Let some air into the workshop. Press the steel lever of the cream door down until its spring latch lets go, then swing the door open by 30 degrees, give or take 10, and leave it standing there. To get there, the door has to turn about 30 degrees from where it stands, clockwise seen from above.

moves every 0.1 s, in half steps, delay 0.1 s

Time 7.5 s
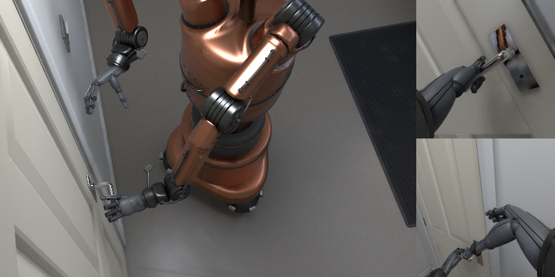C565 R444810418518545413411470466081t513490603i518589604m503590605r489590602e448729492 L441877367424565496552564557000t554418565i519454569m504454569r489446581e522804414

L498530522537498507500i500502497m500501497r500503498
L497530525537500507500i500501497m500501497r500503498
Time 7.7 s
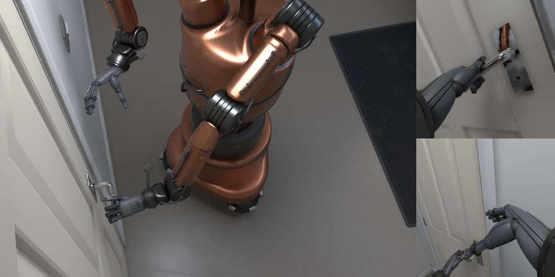C565 R444810418518545413411470466081t513490603i518589604m503590605r489590602e448729492 L440879369422563504550557565000t554418565i519456567m504454568r489447580e523806414

L497528525537500507500i500501497m500501497r500503498
L497526525535498508500i500501497m500501497r500503498
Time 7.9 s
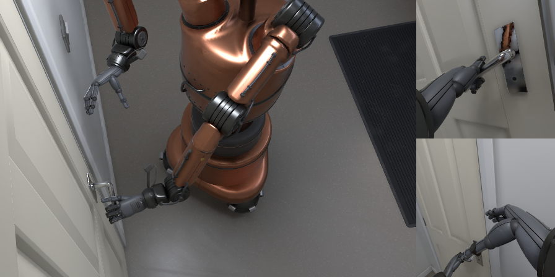C565 R444810417518545413411470466081t513490603i518589604m503590605r489590602e448729492 L440880371420559513549549572000t554418565i519456566m504455567r489448579e524808414

L495524526530498506500i500501497m500501497r500503498
L497520525523500504500i500501497m500501497r501503498
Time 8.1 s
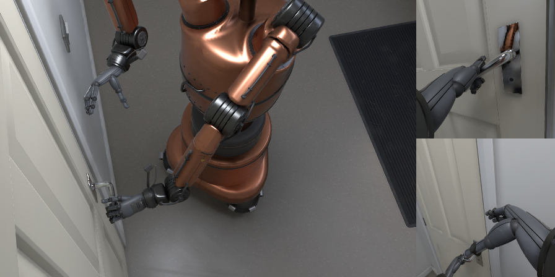C565 R444810418518545413411470466081t513490603i518589604m503590605r489590602e448729492 L439882373419555519547543577000t554419565i519457565m504455565r489448579e524810414

L500518522518500502500i500501497m500501497r501503498e495508508
L507514519511500500500i500501497m500501497r500503497
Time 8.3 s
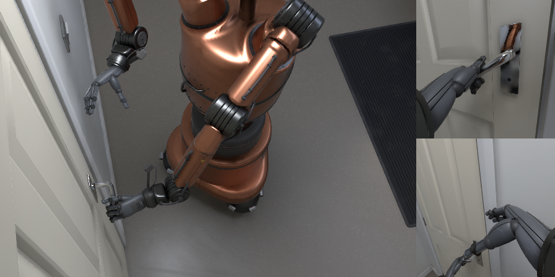C565 R444810417518545413411471466081t513490603i518589604m503590605r489590602e448729492 L439882374418552523547538580000t554419565i519457564m504455564r490450578e524811414

L517512517504502499500i500501497m500501497
L532512518501504497500i500501497r500503497
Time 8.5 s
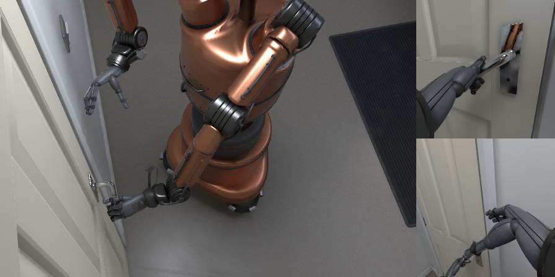C565 R444810417518545413411471466081t513490603i518589604m503590605r489590602e448729492 L440882375418552524547537580000t554419566i519458563m504455564r490450577e524810414

L546512519501506497500i500501497m500501497
L562512522499508498500r500502497
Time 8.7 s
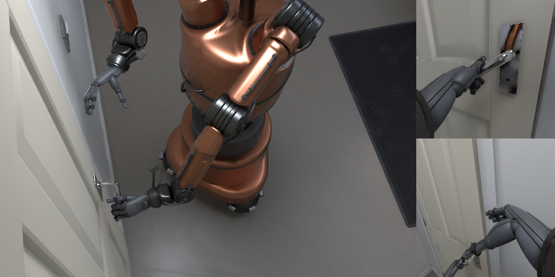C565 R444810417518545413411471466081t513490603i518589604m503590605r489590602e448729492 L446882376419552527550537578000t554419566i519458562m504455563r490451576e526807412

R501498502 L575510519497510499500i500501497m500501497r500502497
L589508514490514497500
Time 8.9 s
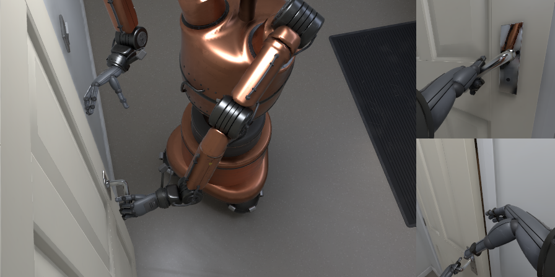C565 R444810417518545413411471466081t513490603i518589604m503590605r489590602e448729492 L453882376420552530553538576000t554419565i519459561m504455562r490452574e529805409

L596504506481514494500m500500497r500502497
L600500499473514495500i500500497m500500497r500502497
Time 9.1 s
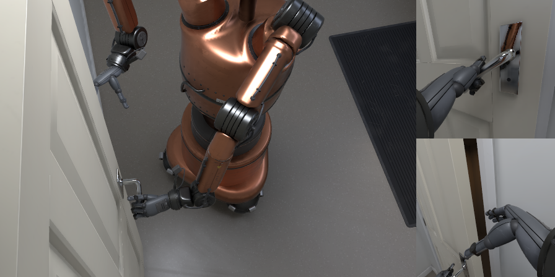C565 R444810417518545413411471466081t513490603i518589604m503590605r489590602e448728492 L463882376422555531558542570000t554419565i519459561m504456562r490452574e533802406

L600498492467514498500
L598496489464514496500m500500497r500502497
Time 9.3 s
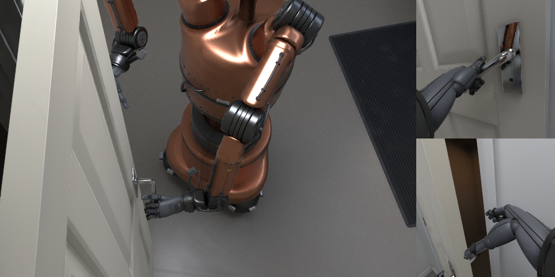C565 R444810417518545413411471466081t513490603i518589604m503590605r489590602e448728492 L471881375424557530561548564000t554419565i519459560m504456561r490452573e535801404

L599494484464514496500i500500497m500500497
L595494481463514499500r500502497e537496484
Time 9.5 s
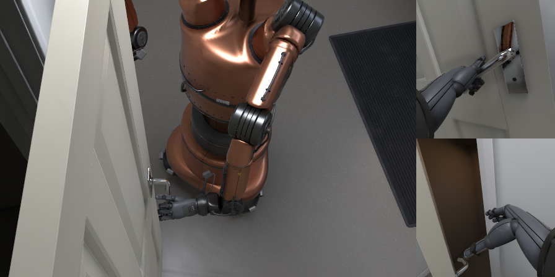C565 R444810418518545413411471466081t513490603i518589604m503590605r489590602e448728492 L484879372426562526566557550000t554418565i518459560m504456561r490453572e541798401

L595494479464514501500m500500497e536504487
L594492477465514503500m500500497r500502497
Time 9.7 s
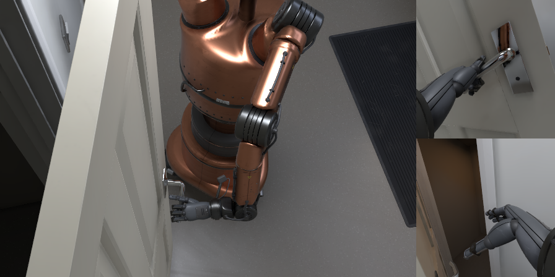C565 R444810418518545413411471466081t513490603i518589604m503590605r489590602e448728492 L494877369427565523568563538000t554418565i518460559m504456561r490453571e545798399

L593492474465512503500i500500497
L589494475469510503500m500500497
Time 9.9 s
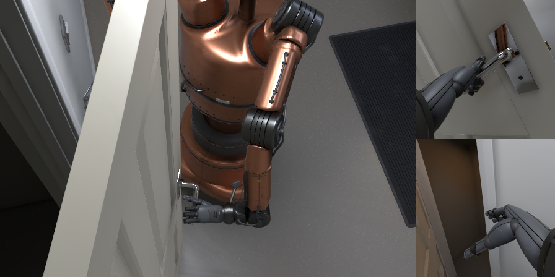C565 R443810418518545413411471466081t513490603i518589604m503590605r489590602e448728492 L503876366428566520569568526000t554418564i518460559m504457560r490454571e550799398

L581496476475508503500r500502497
L571500478482508503500m500500497
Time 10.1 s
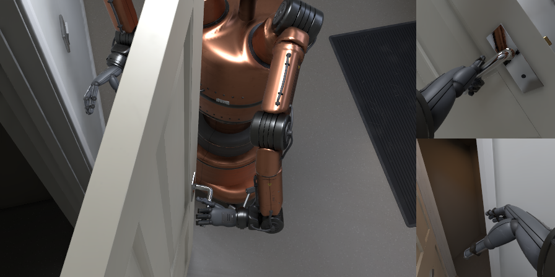C565 R444810418518545413411470466081t513490603i518589604m503590605r489590602e448728492 L512874363428567518569570517000t554418564i518460559m504457560r490454571e555800397

L561502481486506503500i501500497
L548504486490504502500m500500497r500502497
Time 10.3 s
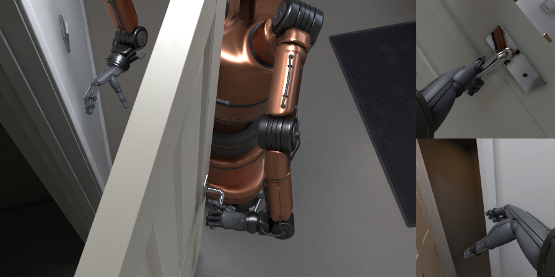C565 R444810418518545413411471466081t513490603i518589604m503590605r489590602e448728492 L519874360428567518569571511000t554418564i519460559m504457560r490455570e559802396

L539506490492502501500
L527506492493500503500i500500497m500500497
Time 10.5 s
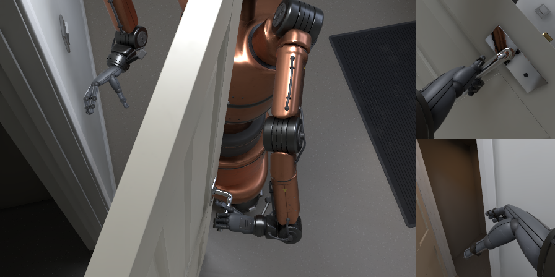C565 R444810418518545413411471466081t513490603i518589604m503590605r489590602e448728492 L523873359428567519569572508000t554418564i519461558m504458559r490455569e562804396

L519506495493498503500r500502497
L511506496492496501500i500500497m500500497
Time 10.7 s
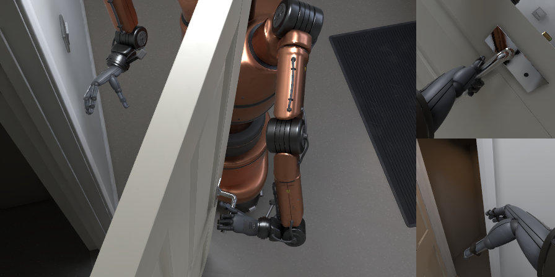C565 R444810418518545413411471466081t513490603i518589604m503590605r489590602e448728492 L524873358428567519569572506000t554418564i519461558m504458559r490455569e564806396

L506506498492496501500i500500498m500500498r500501498
L502504499493494503500i500498508m500499508r500498504
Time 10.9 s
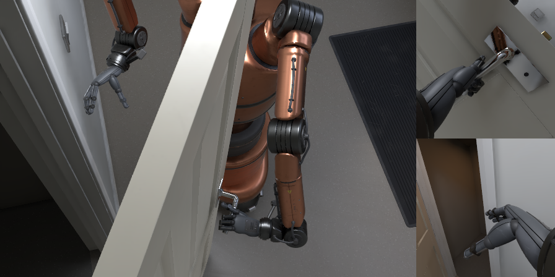C565 R444810418518545413411471466081t513490603i518589604m503590605r489590602e448728492 L525873358428567519569572505000t554418564i519461557m504459559r490456569e564806396

L502504499493494503500i500485524m500486526r500489514
L502504499491494504500t501502502i500474528m500474531r499485516
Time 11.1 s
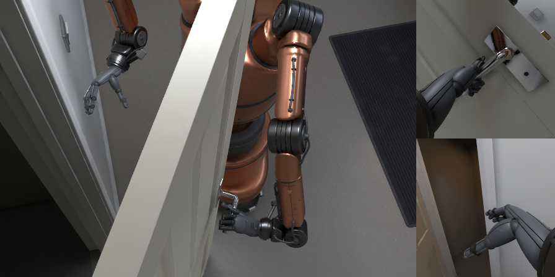C565 R444810418518545413411471466081t513490603i518589604m503590605r489590602e448728492 L525873358428567518569573504000t553417564i519461562m504459564r490455572e564805396

L499502498t501502502i501474520m500474523r499481514
Lt502503503i501485507m500485509r499486507
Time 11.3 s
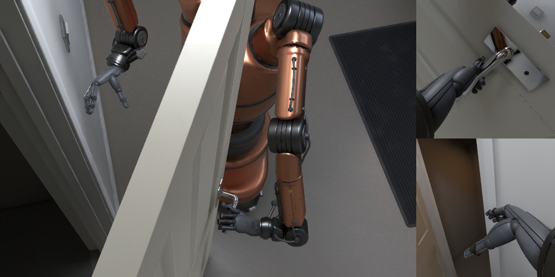C565 R444810418518545413411470466081t513490603i518589604m503590605r489590602e448728492 L525873358427567515568573503000t552417565i519444584m504443588r489444584e564805396

Li501492502m500491503
Lt502503503i500497501r500498500
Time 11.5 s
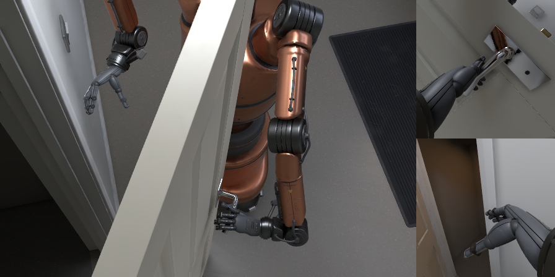C565 R444810418518545413411471466081t513490603i518589604m503590605r489590602e448728492 L525872358427567514568574503000t553418566i519435587m504432592r489434589e564804396

Lt502503503m500497501
L499504503t502503503
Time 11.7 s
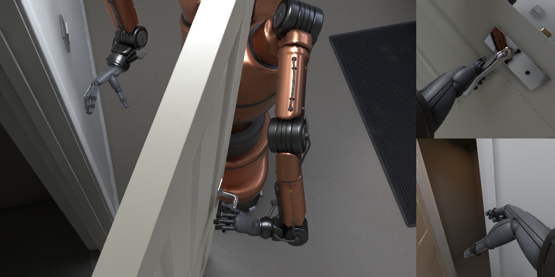C565 R444810418518545413411470466081t513490603i518589604m503590605r489590602e448728492 L525872358427567514568574503000t554419566i519433588m504429593r489434589e564804396

L499490503498496501500
L497472503498494501500
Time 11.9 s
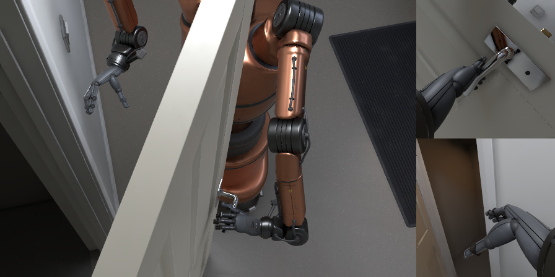C565 R444810418518545413411471466081t513490603i518589604m503590605r489590602e448728492 L525872358427567513568573504000t554420568i519433588m504429593r489434589e563802396

L500446504498490501500
L509428507498486501500t499499499
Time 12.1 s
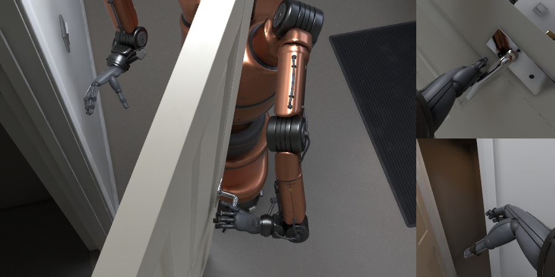C565 R444810417518545413411471466081t513490603i518589604m503590605r489590602e448728492 L525868358426567511568574505000t555421569i519433588m504429593r489434589e563800395

Re500500500 L536424510500480500500e512404493
L563434515501480502500t499499498e546410498
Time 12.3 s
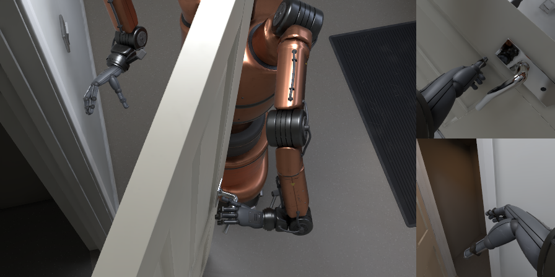C565 R443810418518545413411471466081t513490603i518589604m503590605r489590602e448728492 L528858359426567504567574510000t554420568i519433588m504429593r489434589e562785394

L584452519501482502500t500499499e564434499
L591472521500486500500e572456503
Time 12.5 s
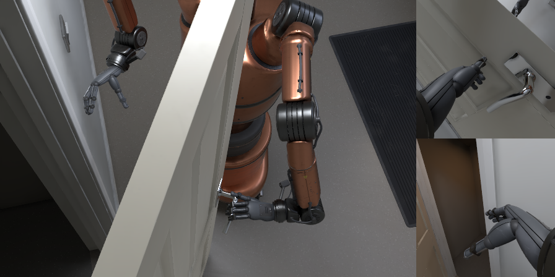C565 R444810418518545413411471466081t513490603i518589604m503590605r489590602e448728492 L537853360425567499566574515000t554420567i519433588m504429593r489434589e569777394

L587484521500490500500e570476504
L575494519500494500500e564488506
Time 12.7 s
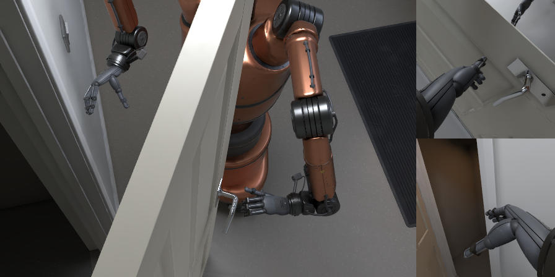C565 R444810418518545413411471466081t513490603i518589604m503590605r489590602e448728492 L547851363426567495565574518000t554420567i519433588m504429593r489434589e577774394

L556498513500496500500e553496505
L540498509e536496506
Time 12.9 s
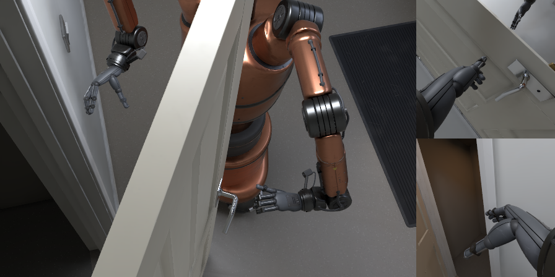C565 R444810418518545413411471466081t513490603i518589604m503590605r489590602e448729492 L553851364426567494565574519000t554420567i519433588m504429593r489434589e583773395

L519498506
hold
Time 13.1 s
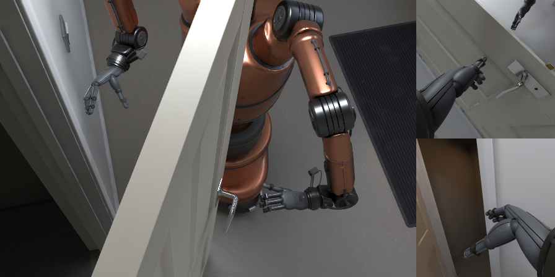C565 R444810418518545413411470466081t513490603i518589604m503590605r489590602e448728492 L555851365426567494565574519000t554420567i519433588m504429593r489434589e585773395

L500500500
hold
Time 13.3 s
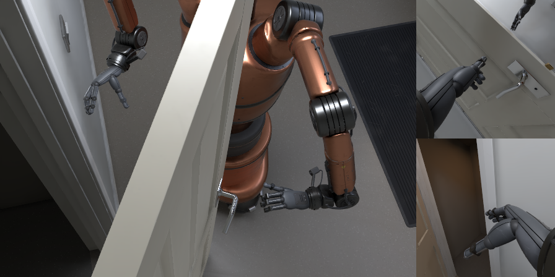C565 R444810418518545413411471466081t513490603i518589604m503590605r489590602e448728492 L555851365426567494565574519000t554420567i519433588m504429593r489434589e585773395

hold
hold
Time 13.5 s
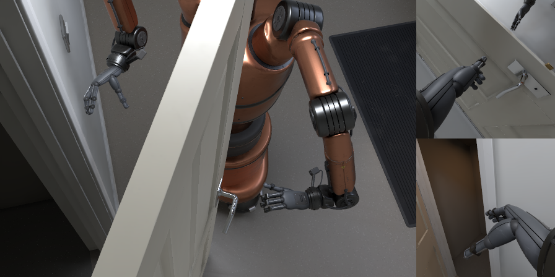C565 R444810418518545413411471466081t513490603i518589604m503590605r489590602e448728492 L556851365426567494565574519000t554420567i519433588m504429593r489434589e585773395

hold
hold
